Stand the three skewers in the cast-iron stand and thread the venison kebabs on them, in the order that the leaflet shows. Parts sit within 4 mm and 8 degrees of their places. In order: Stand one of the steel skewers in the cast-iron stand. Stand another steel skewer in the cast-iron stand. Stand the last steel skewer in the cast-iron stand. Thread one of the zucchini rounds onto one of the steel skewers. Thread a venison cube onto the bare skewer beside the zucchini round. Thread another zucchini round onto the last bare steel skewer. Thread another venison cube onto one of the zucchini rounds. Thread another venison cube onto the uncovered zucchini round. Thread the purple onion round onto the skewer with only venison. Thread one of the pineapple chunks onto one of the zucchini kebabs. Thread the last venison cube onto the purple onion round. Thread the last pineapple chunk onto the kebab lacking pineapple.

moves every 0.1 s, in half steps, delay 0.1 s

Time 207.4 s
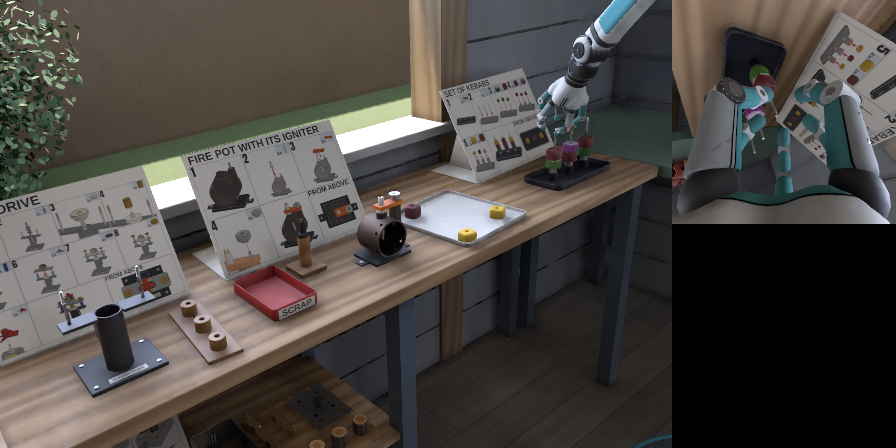C523 R643617676484585549493449586051t500466646i532490647m520527647r480527647l468490647e678500570

R426518425485482493500
R428522425487482493500
R428526425490482497500
R428528425494480499500
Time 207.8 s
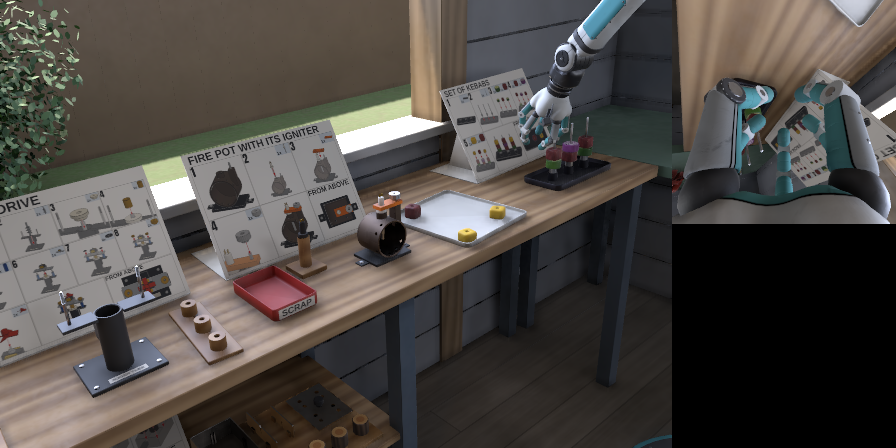C523 R626622660482590539480457588051t500466646i532490647m520527647r480527647l468490647e672498566

R430532425498480500500
R432538426500482502500
R435544430500482502500
R437552434496482496500
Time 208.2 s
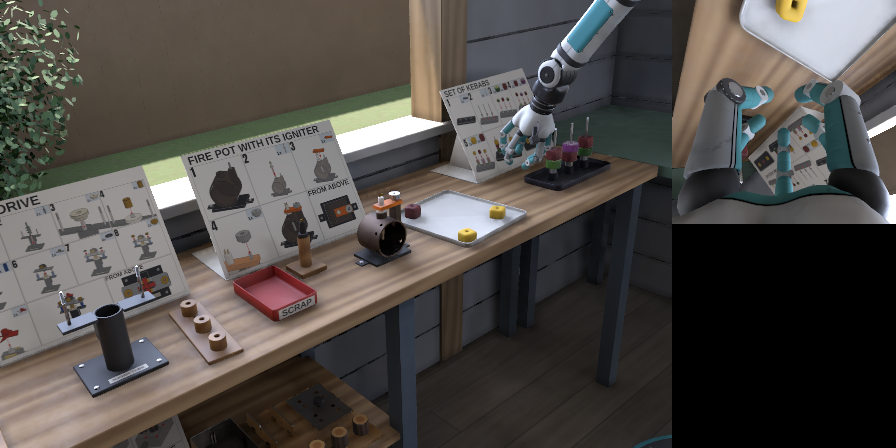C523 R610629643477591535468459585051t500466646i532490647m520527647r480527647l468490647e665499563

R442562442487482489500
R451568453480486486500
R469568469478492484500
R484552483482496486500
